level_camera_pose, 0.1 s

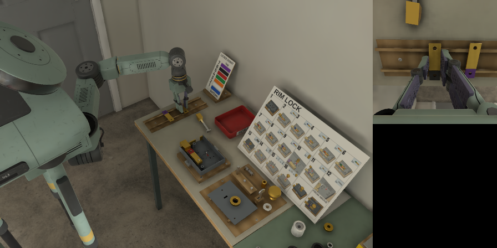R -32 1069 1156, 7 99 -10, -83 0 -55, 21. Base. Camera 1106, -1 72 70, 100 1 0
R492767539507599490417500445021 B500500500

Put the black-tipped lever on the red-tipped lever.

R493761536507599490417500445012
